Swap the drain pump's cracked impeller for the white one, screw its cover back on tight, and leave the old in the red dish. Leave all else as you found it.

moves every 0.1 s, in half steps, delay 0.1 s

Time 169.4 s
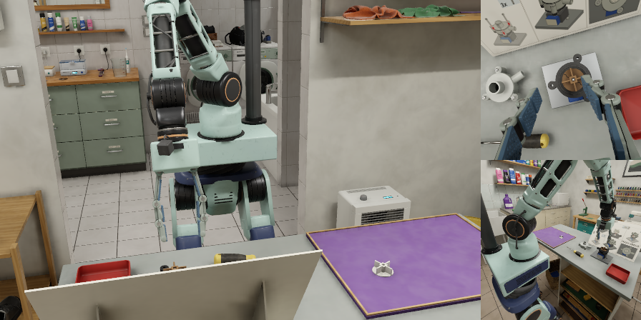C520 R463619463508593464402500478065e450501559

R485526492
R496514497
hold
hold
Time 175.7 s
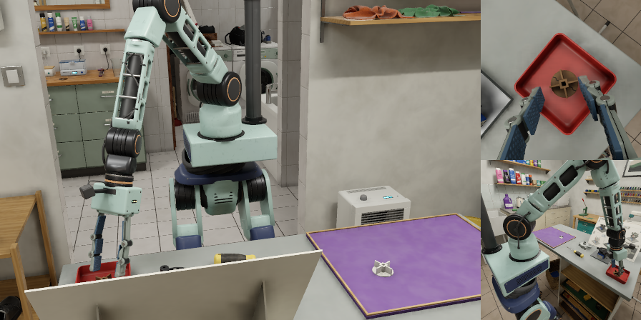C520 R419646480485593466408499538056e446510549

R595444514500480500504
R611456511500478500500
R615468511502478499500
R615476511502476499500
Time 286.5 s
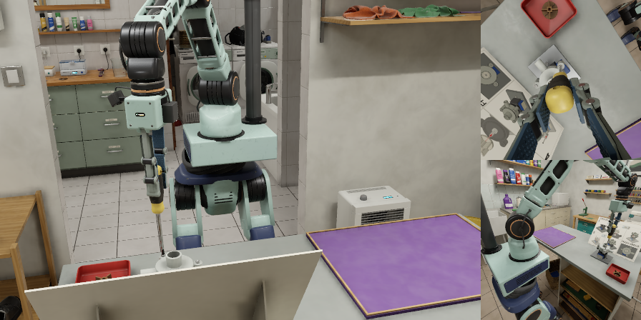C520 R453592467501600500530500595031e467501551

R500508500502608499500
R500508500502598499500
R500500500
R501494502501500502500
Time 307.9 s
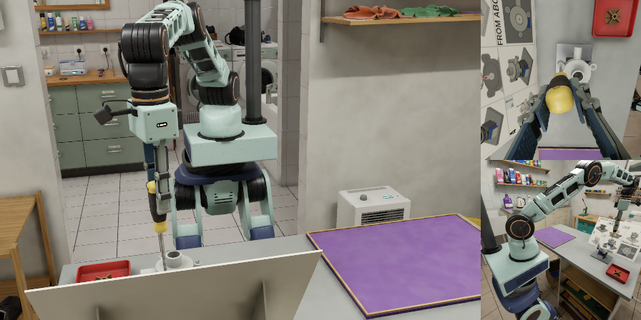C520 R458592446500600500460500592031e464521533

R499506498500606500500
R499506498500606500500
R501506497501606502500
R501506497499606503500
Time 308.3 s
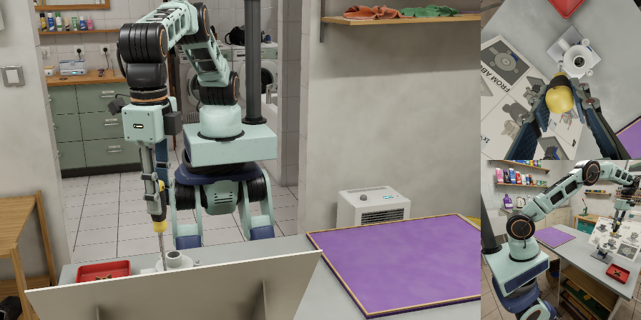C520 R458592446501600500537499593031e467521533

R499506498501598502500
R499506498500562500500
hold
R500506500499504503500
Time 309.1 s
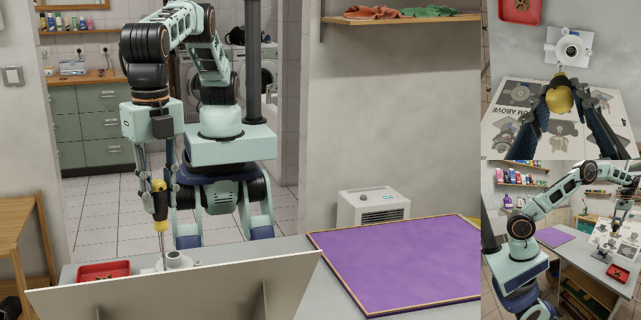C520 R458592446500600500581500558031e470520532

R499490498500444500500
R500494500500414500500
R501500502500400500500e481500503
R501500502500398500500
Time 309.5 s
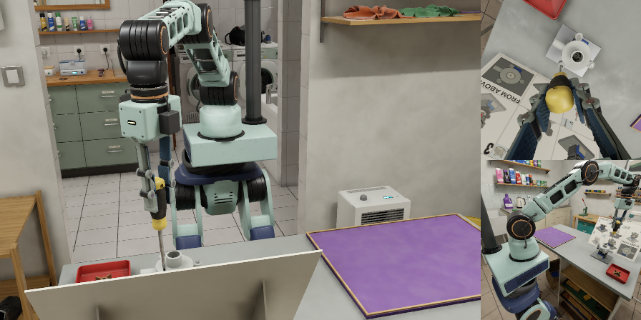C520 R457591446500600500544500590031e469521532

R500498500500398500500
R502498499499398498500
R500500500500398500500
R501500502500396500500
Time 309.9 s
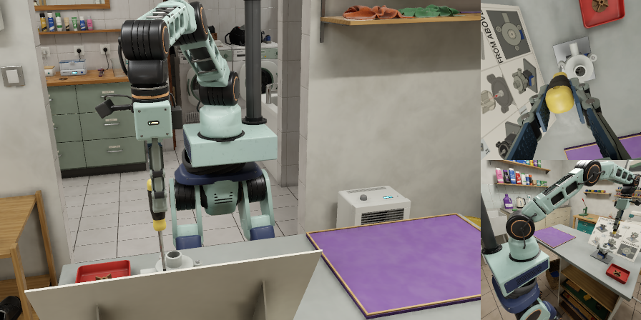C520 R458591446500600500468500595031e465520533

R501500502502398499500
R500500500502398499500
R500500500500396500500
R500500500500396500500
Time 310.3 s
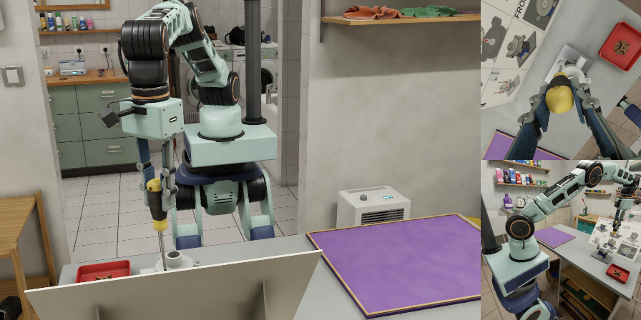C520 R458591446500600500411500545031e463521533

R500498500500398500500e479504502
R500500500500398500500
R498500501499398498500
R500500500499396498500
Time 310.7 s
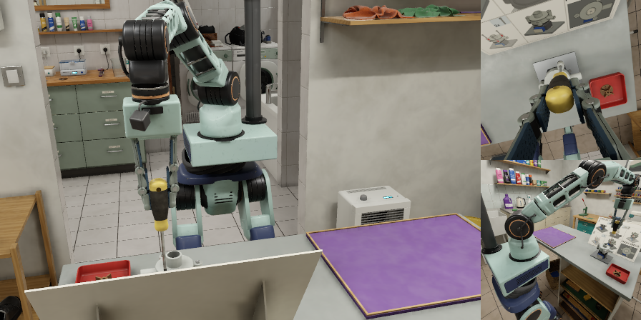C520 R458591446500600500405500469031e459522534

R500498500500398500500
R500500500500398500500
R500500500500398500500
R500498500500398500500
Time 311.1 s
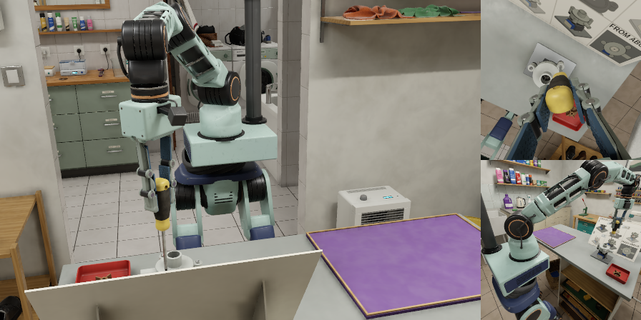C520 R458591446500600500454500411031e456523534

R498498501500398500500
R500500500500398500500
R500500500500398500500
R499500498500404500500e486514498
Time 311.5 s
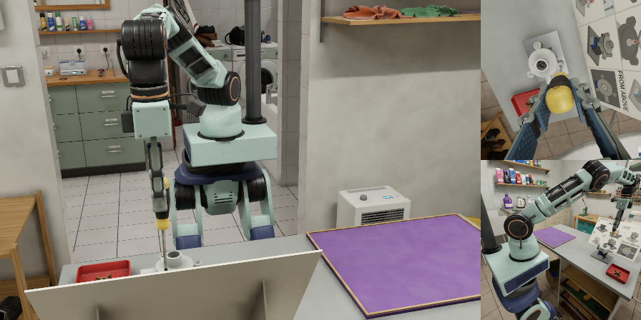C520 R458591446500600500529500404031e454524533

R500506500500440500500
R500512500500486500500
R500510500500540500500
R500504500500584500500
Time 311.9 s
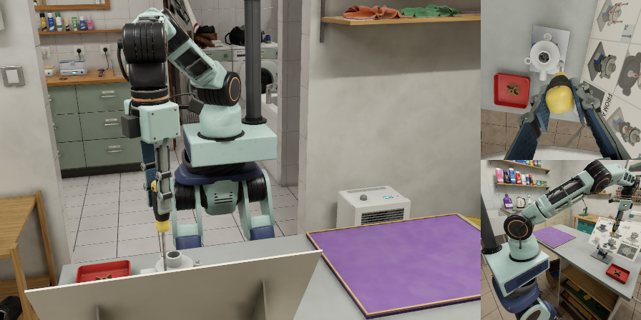C520 R457592446500600500557500418031e452526533

R500504500500602500500
R502504499500606500500
R502504499500608500500
R502504499500606500500
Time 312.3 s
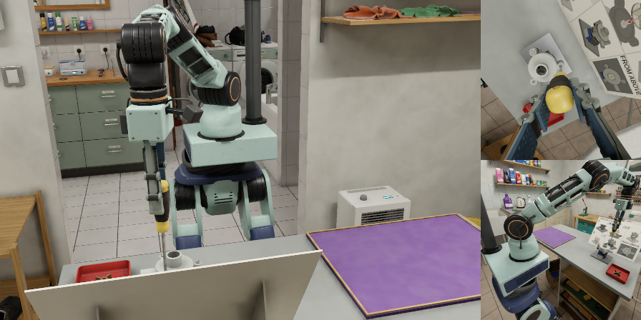C520 R457592446500600500484500401031e454524534

R502504499500606500500
R502504499500606500500
R502504499500606500500e509496500
R502504499500606500500
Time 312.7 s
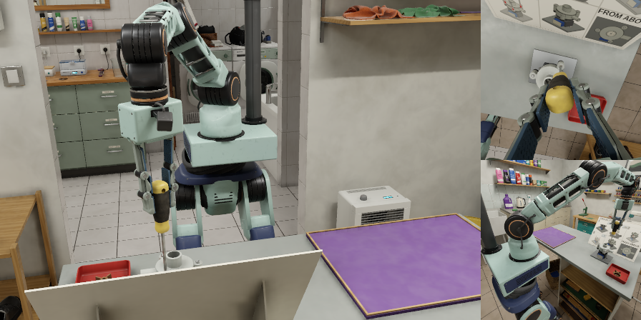C520 R457592446500600500419500442031e458522534

R502504499500606500500
R501504497500606500500
R501504497500606500500
R502504499498606501500
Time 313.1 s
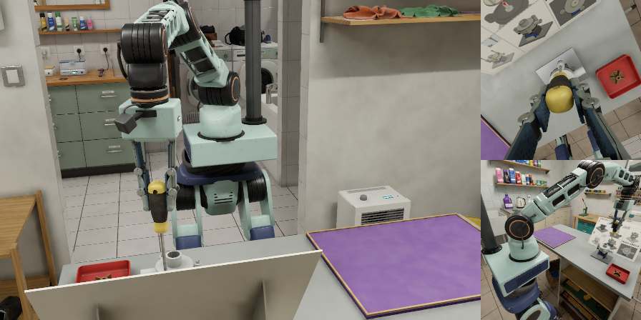C520 R457592446500600500402500517031e460522534

R502504499499606503500
R501504497501606502500
R501504497500606500500
R499504498498606501500e509496500
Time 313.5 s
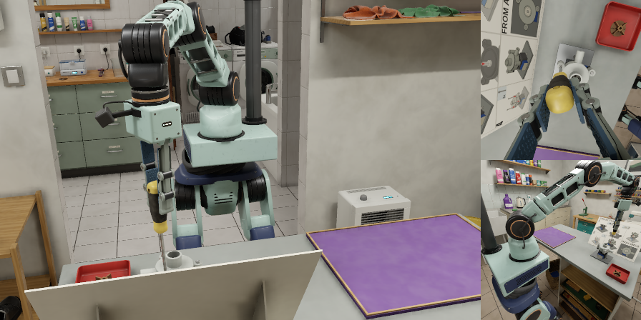C520 R458592446500600501444500583031e464521533

R501504497498604501500
R501504497500606500500
R501504497501606502500
R499504498501606502500
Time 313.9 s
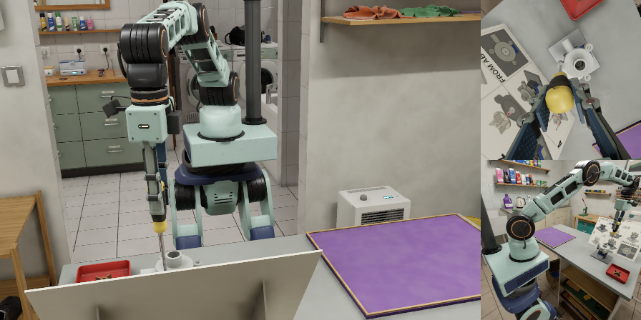C520 R458592446501600500520499598031e466521533

R499504498499606503500
R499504498498598501500
R499504498498562501500
hold
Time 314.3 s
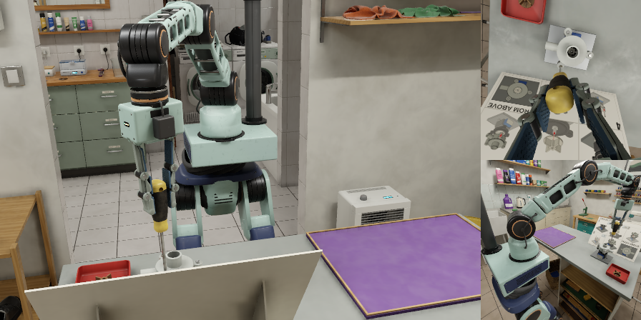C520 R458592446501600500580499559031e470521532

hold
R499504498501500502500
hold
hold
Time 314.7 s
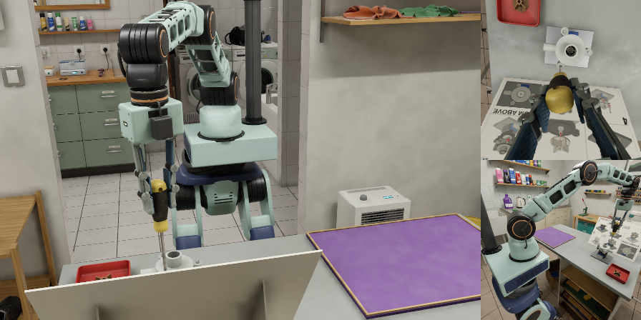C520 R458592445500600501583499556031e470521532

R498498501498490501500
R498492501498474501500
R500490500500444500500
R500494500500414500500
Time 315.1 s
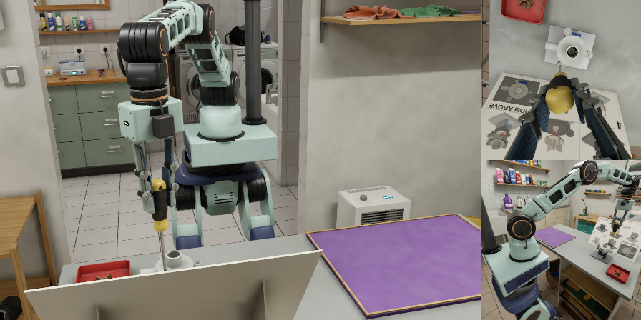C520 R457591446500600500574500567031e470520533

R500500500500400500500e481498503
R500500500500398500500
R500498500500396500500
R503500501500398500500
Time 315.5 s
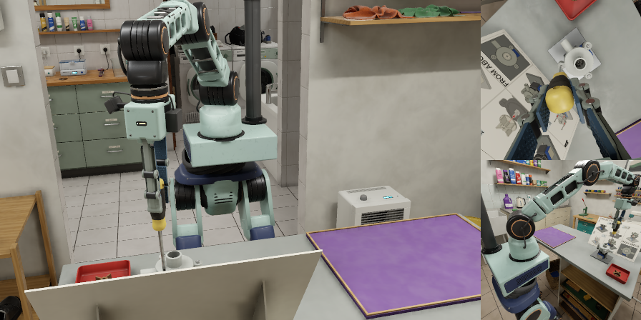C520 R457591446500600500508500600031e467520533

R501500502500398500500
R498498501500398500500
R500498500500398500500
R500500500502398499500
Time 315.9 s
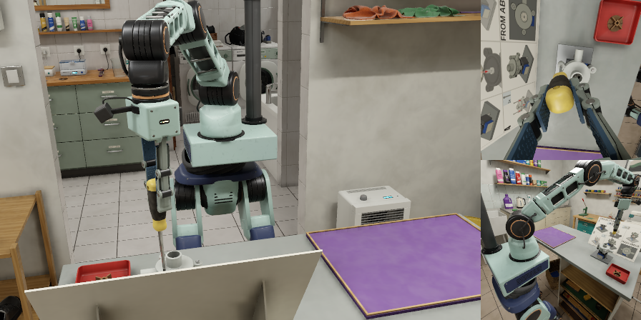C520 R458591446499600500436500577031e464520533

R500500500502398499500
R500500500500396500500
R500500500500398500500e480504506
R501498502500398500500
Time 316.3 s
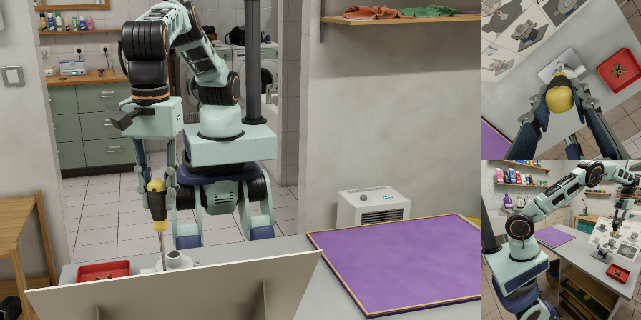C520 R458591446500600500400500509031e462521533

R498498501499398498500
R500498500499398498500
R500500500500398500500
R500502500501398502500
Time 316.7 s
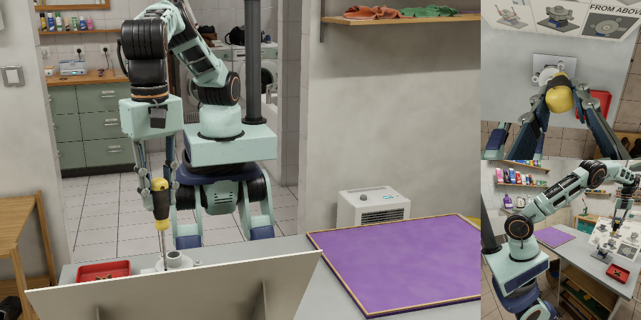C520 R458590446500600500423500437031e458522534

R499500498500398500500
R500498500500396500500
R500498500500396500500
R500500500500398500500
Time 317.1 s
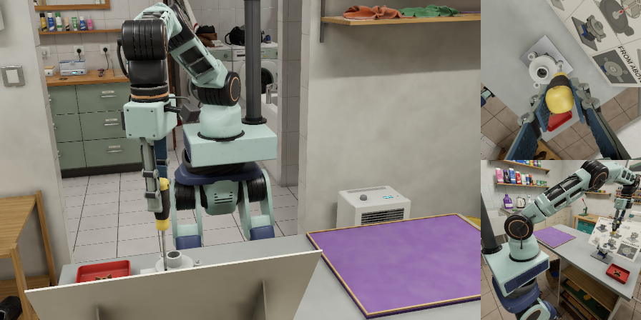C520 R458591446500600500490500401031e456523534

R497500499500398500500e481512498
R500502500500404500500
R500506500500440500500
R500512500500486500500
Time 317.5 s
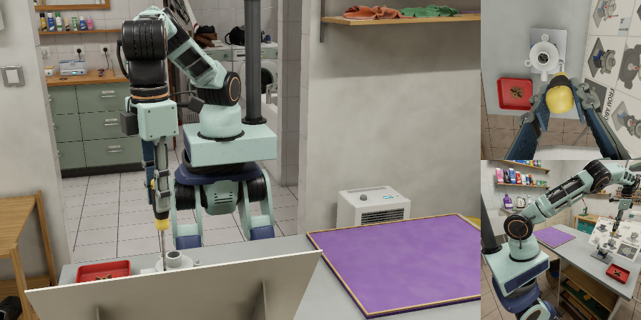C520 R457591446500600500557500418031e453525533

R500510500499542498500
R500504500500584500500
R502504499500602500500
R502504499501606502500
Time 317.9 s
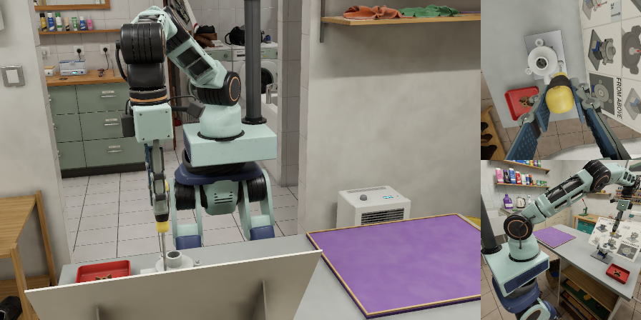C520 R457592446500600500522500403031e453525534

R502504499500606500500
R502504499500604500500
R502504499500606500500
R502504499500606500500
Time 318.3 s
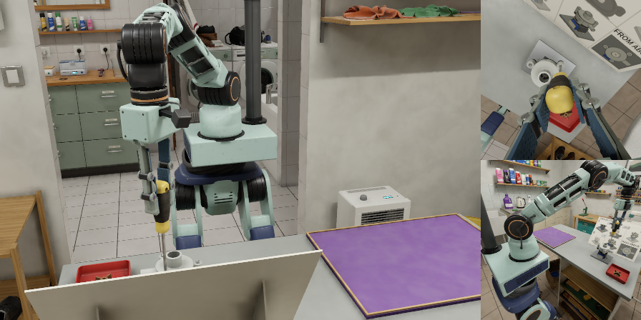C520 R457592446500600500446500416031e456523534

R502504499500606500500e509496500
R502504499500606500500
R501504497500604500500
R501504497500606500500
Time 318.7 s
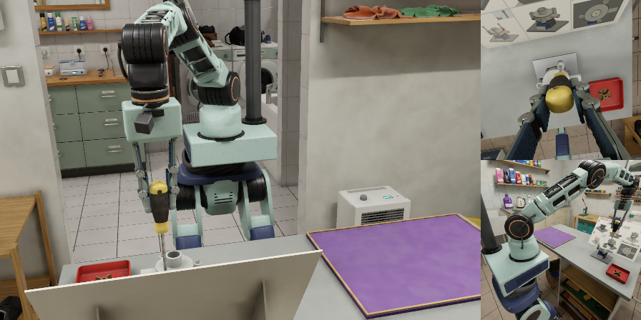C520 R457592446500600500402500480031e459522534

R502504499498604501500
R502504499498604501500
R501504497500606500500
R501504497500606500500
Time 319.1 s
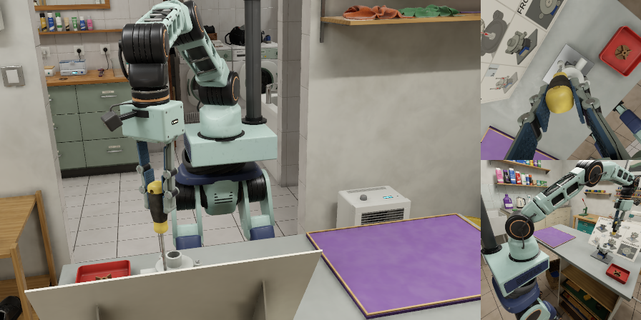C520 R458592446500600500417500556031e462521534

R501504497498606501500
R501504497499606503500e509498500
R501504497500606500500
R499504498500604500500
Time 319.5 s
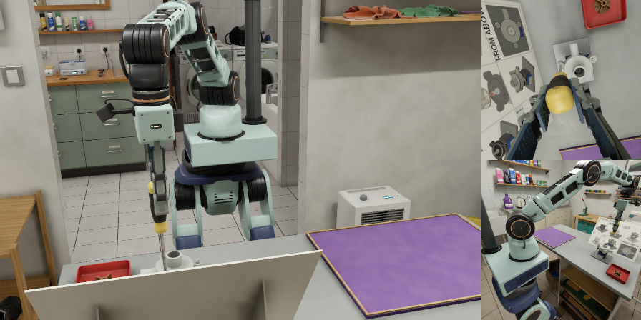C520 R458592446500600501483499599031e465521533

R499504498498604501500
R499504498501604502500
R499504498501604502500
R499504498501596502500
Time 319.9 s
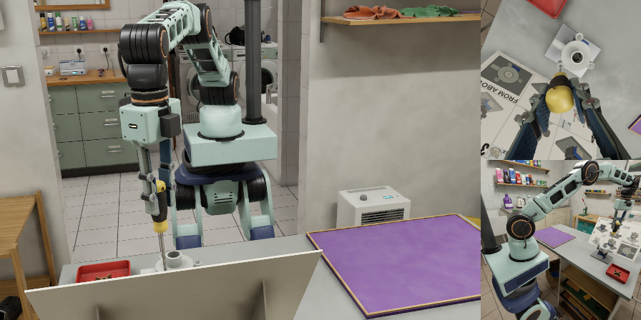C520 R458592446501600501558499581031e468521532

R500498500
R498492501498498501500
R498490501498448501500
R498492501498412501500
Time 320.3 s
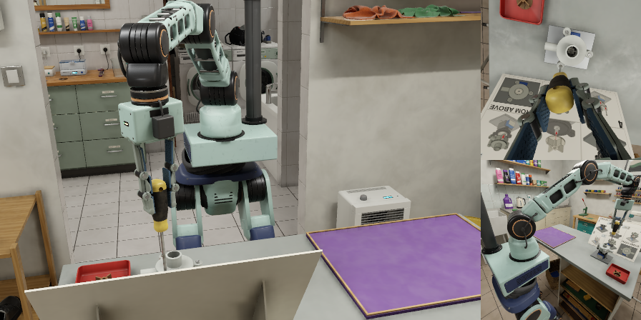C520 R457591446500600500575500566031e470520532

R502498499500400500500
R500500500502398499500
R500500500500396500500
R500500500500398500500
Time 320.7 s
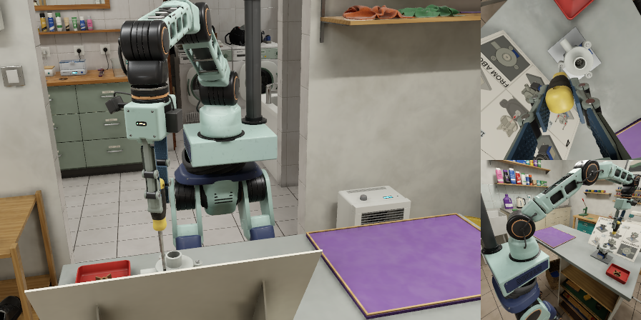C520 R458591446500600500510500600031e468520533

R501498502500398500500e480502501
R500500500500398500500
R500500500502398499500
R500500500502398499500
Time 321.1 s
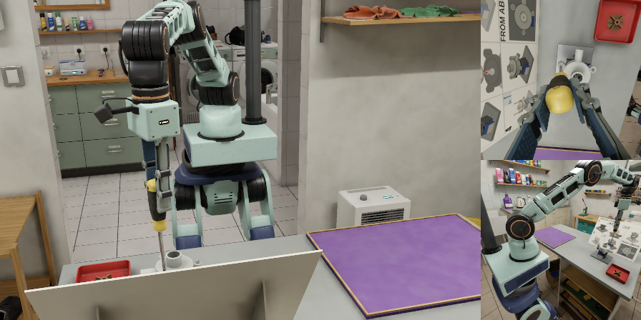C520 R458591446500600500437500578031e464520533

R501500502500398500500
R499500503500396500500
R500498500500398500500
R500500500500398500500
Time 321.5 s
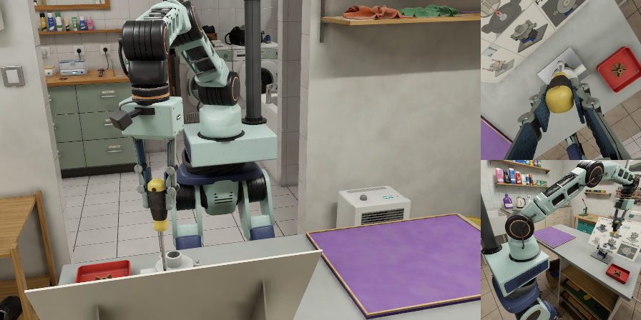C520 R458591446500600500401500511031e462521534

R500500500500398500500
R500498500499398498500
R500498500500398500500
R498500501500398500500e481508498
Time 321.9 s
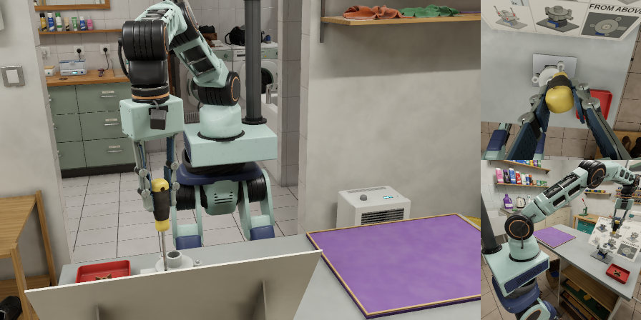C520 R458591446500600500421500438031e459522534

R500500500500396500500
R499500498500398500500
R500498500500398500500
R500500500500398500500
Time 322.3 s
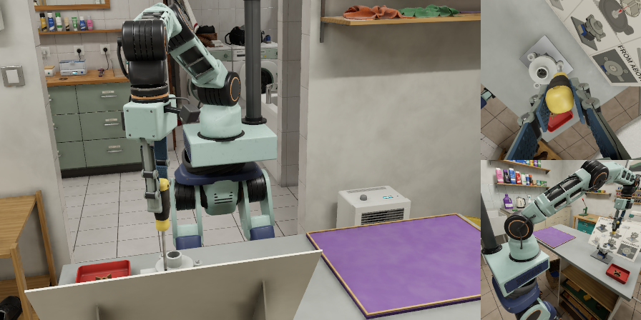C520 R458591446500600500488500401031e456523534

R500500500500398500500
R500502500500406500500
R500508500500442500500
R500514500500478500500
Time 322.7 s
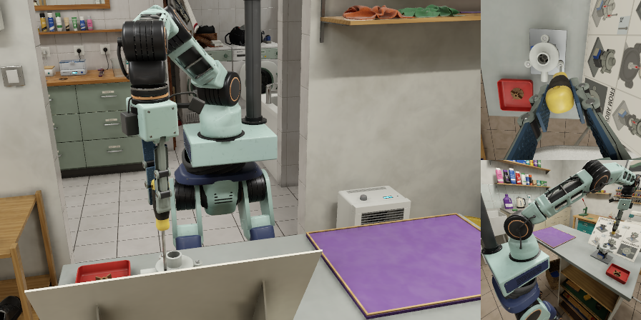C520 R457591446500600500556500417031e454525534

R500510500
hold
hold
R499506498500544500500
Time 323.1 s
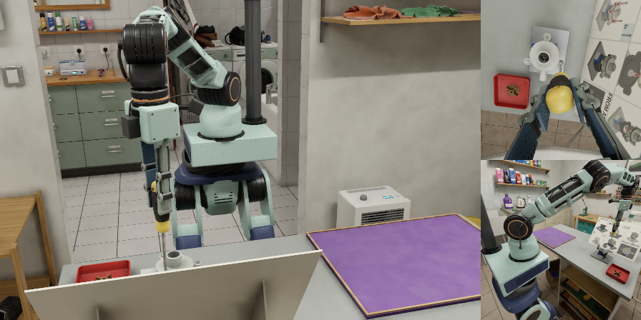C520 R457592446500600500559500419031e453525534

R499506498500590500500e504498500
R502506499500606500500
R502508499500608500500
R502508499500608500500
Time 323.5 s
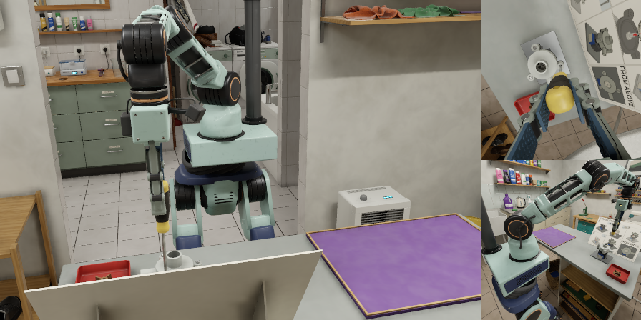C520 R457592446500600500501500400031e454524534

R502508499500606500500
R501508497500606500500
R501508497500606500500
R501508497500608500500
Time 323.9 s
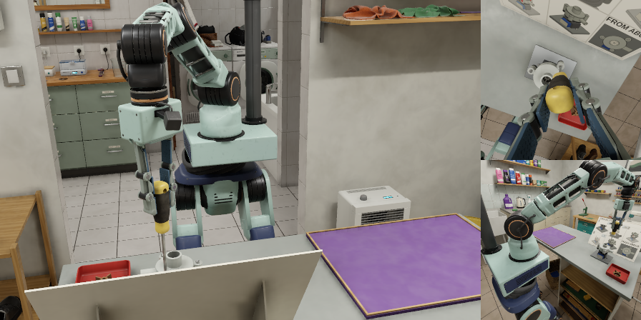C520 R457592446500600500430500429031e457523534

R502508499498608501500e509492500
R502508499498608501500e507492501
R501508497500606500500
R501508497500606500500
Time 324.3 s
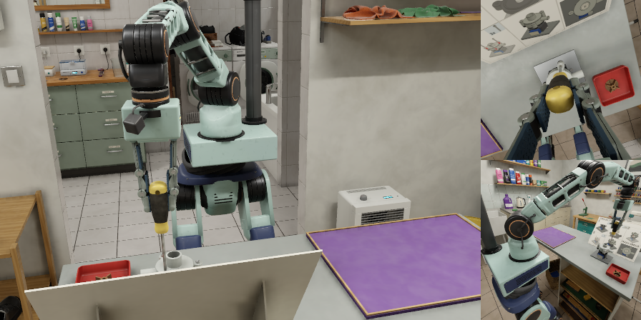C520 R458592446500600500400500501031e460521534

R501508497500606500500
R502508499498608501500
R501508497499608503500
R501508497501608502500
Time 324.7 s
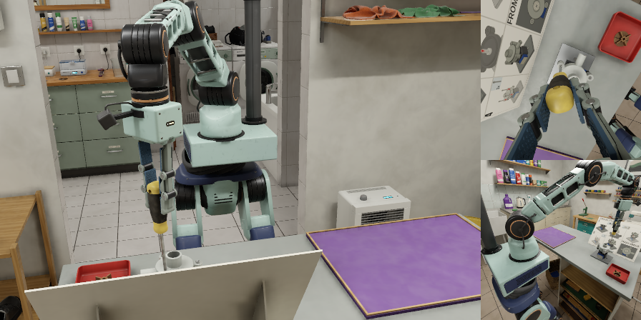C520 R458592446500600500431500572031e463521534

R501508497500606500500
R499508498498606501500
R501508497501606502500
R501508497501606502500
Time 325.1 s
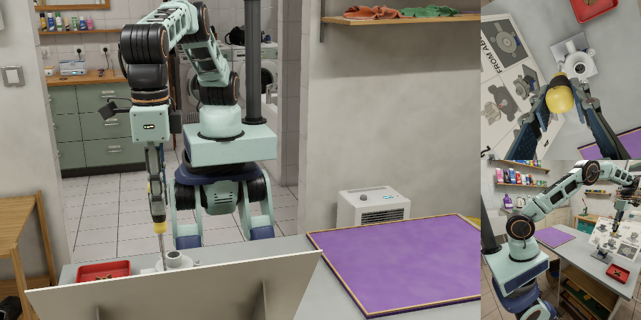C520 R458592446500600500503500600031e467520533

R499508498501608502500e509498500
R499508498498608501500
R499506498500598500500
R499500498501554502500
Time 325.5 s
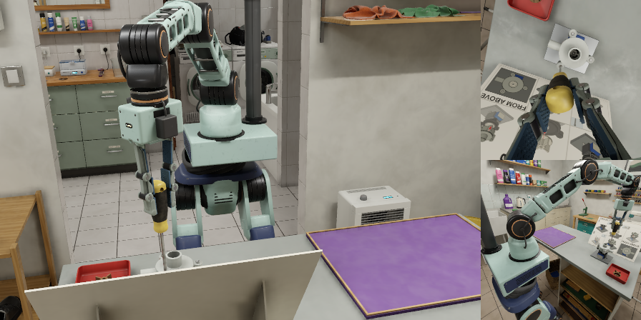C520 R458592446501600500573499568031e469520533

R500492500501500502500
R500490500498450501500
R500494500498414501500
R500500500500400500500
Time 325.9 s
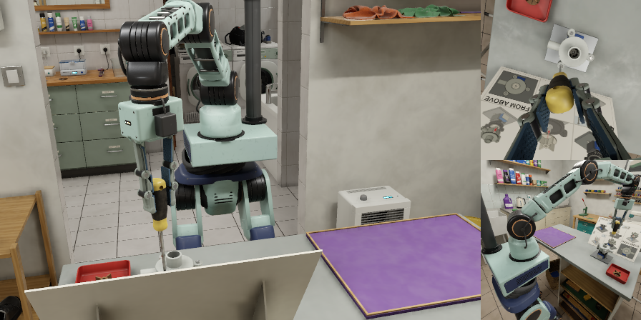C520 R458591446500600500564500577031e470520533

R500500500502398499500
R500498500500398500500
R501500502500398500500
R501500502500396500500
